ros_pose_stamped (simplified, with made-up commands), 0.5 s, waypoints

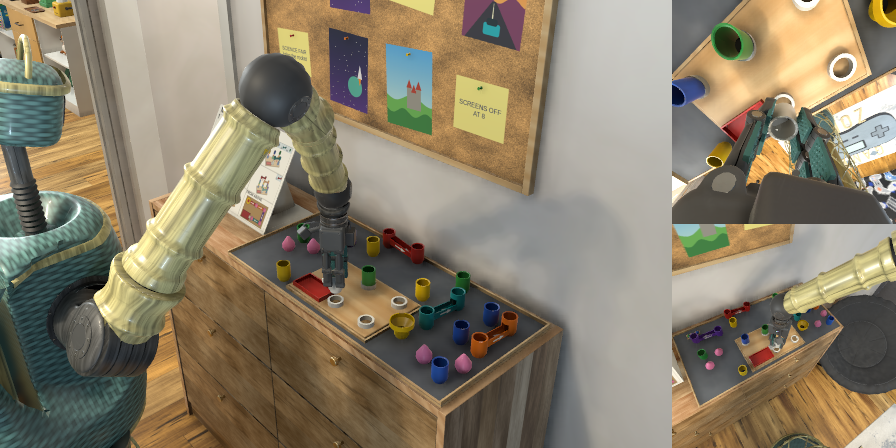R 655 -162 105, 0 0 -100, -79 -61 0, 32. Base. Camera -244 -1204 1026, 57 66 -49, 75 -67 -3
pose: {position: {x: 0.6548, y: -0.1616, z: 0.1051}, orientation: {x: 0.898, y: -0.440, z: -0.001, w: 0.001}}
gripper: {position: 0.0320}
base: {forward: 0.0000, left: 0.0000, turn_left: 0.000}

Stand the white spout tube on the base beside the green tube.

pose: {position: {x: 0.6542, y: -0.1604, z: 0.0706}, orientation: {x: 0.908, y: -0.419, z: 0.002, w: 0.003}}
gripper: {position: 0.0005}
